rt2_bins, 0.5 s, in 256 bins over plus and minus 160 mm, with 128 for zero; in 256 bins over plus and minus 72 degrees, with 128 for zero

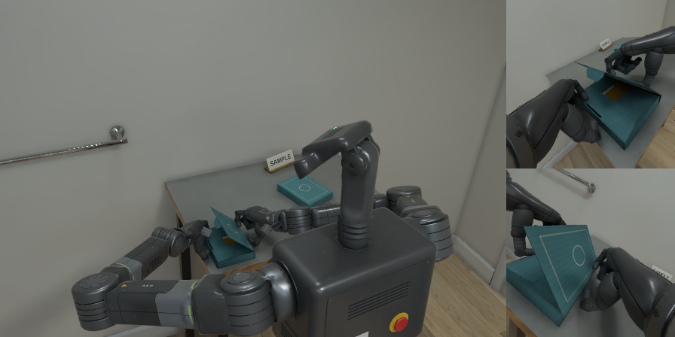R 527 -18 24, 32 31 -89, 90 19 39, 27, tips 16 18 106, 16 75 108, 6 43 74, -10 40 66, -21 39 60. L 530 92 17, 1 -48 -87, -86 44 -25, 27, tips 16 -18 107, 16 -76 107, 6 -44 75, -10 -40 66, -21 -39 59. Base. Camera -581 545 1073, 74 -39 -55, -46 -89 3

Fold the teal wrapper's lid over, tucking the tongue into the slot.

0 127 132 129 127 122 146 184 128 128 128 128 129 128 128 128 128 128 128 128 128 128 128 131 131 132 124 129 123 185 128 128 128 128 129 128 128 128 128 128 128 128 128 128 128 128 128 128
